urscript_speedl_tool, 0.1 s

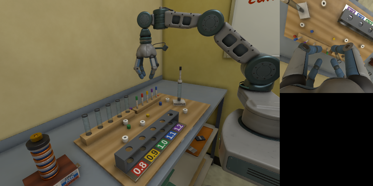R 29 185 742, 1 100 0, -86 1 -51, 45, tips 0 -31 157, 33 0 158, 0 33 158, -33 0 158. Base. Camera 424, -2 36 93, 100 6 0

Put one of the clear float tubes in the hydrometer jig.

speedl(in_tool([-0.012, 0.141, 0.042, -0.03, 0.02, 0.50]), a=5)
rq_move(207)
set_thumb([0.000, 0.000, 0.000])
set_index([-0.011, 0.000, -0.001])
set_middle([0.000, -0.010, -0.001])
set_ring([0.010, 0.000, -0.001])
set_base([0.000, 0.000, 0.00])
